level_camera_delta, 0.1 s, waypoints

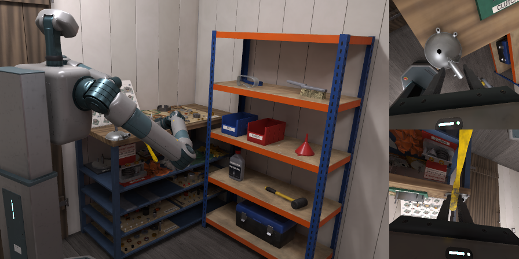R -272 559 1801, -76 48 44, -52 -4 -85, 21. L -397 537 1835, 16 99 3, 88 -16 44, 58. Base. Camera 1470, 1 28 96, 100 -4 0

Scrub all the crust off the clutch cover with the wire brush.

R496511493501506509479 L491500504506526491500 B500500500
